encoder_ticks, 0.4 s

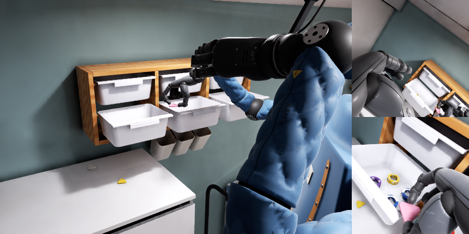R joints 66 45 -28 100 47 -98 49, 571 -334 1522, 16 19 -97, 94 -32 10, 17, tips 17 23 108, 26 68 110, 6 45 66, -13 42 59. L joints 80 35 -13 133 75 -93 118, 348 110 1762, 16 -95 -28, -99 -16 -2, 96, tips 17 13 122, 29 -106 124, 6 -107 125, -18 -107 121. Torso joints 721. Camera 318 675 1827, 22 -92 -32, -97 -24 0
2793,2558,1731,3189,2582,928,2601,17,17,23,108,26,68,110,6,45,66,-13,42,59,2963,2449,1901,3566,2902,989,3385,96,17,13,122,29,-106,124,6,-107,125,-18,-107,121,721

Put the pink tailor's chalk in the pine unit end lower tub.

2853,2540,1722,3032,2615,900,2527,1,18,28,106,26,61,107,6,45,63,-13,43,58,2964,2450,1902,3566,2903,989,3386,96,17,13,122,29,-106,124,6,-107,125,-18,-107,121,721
